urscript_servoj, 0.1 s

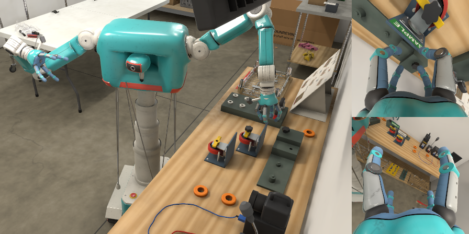R joints 12 54 30 118 -55 88 -108, 342 -319 349, 21 92 -33, 91 -31 -29, 126, tips 0 -73 123, 72 0 123, 0 72 123, -72 0 123. L joints 12 133 -52 117 -75 36 -106, 264 626 170, 14 21 -97, -36 -90 -25, 50, tips 0 31 123, 32 0 123, 0 -31 123, -32 0 123. Torso joints 456. Base. Camera 1575 377 1012, -82 -11 -56, -15 99 3
servoj([0.2011, 0.9455, 0.5158, 2.0625, -0.9620, 1.5281, -1.8917]) # right
rq_move(0) # right
set_thumb([0.000, -0.073, 0.123]) # right
set_index([0.072, 0.000, 0.123]) # right
set_middle([0.000, 0.072, 0.123]) # right
set_ring([-0.072, 0.000, 0.123]) # right
servoj([0.2151, 2.3196, -0.9122, 2.0496, -1.3076, 0.6268, -1.8501]) # left
rq_move(155) # left
set_thumb([0.000, 0.031, 0.123]) # left
set_index([0.032, 0.000, 0.123]) # left
set_middle([0.000, -0.031, 0.123]) # left
set_ring([-0.032, 0.000, 0.123]) # left
set_torso([0.456])
set_base([0.000, 0.000, 0.0000])

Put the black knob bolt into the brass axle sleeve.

servoj([0.2881, 2.2676, -1.0320, 1.8530, -1.0570, 0.7392, -2.0835]) # left
set_thumb([0.000, 0.032, 0.123]) # left
set_middle([0.000, -0.032, 0.123]) # left
set_base([0.000, 0.000, -0.0001])
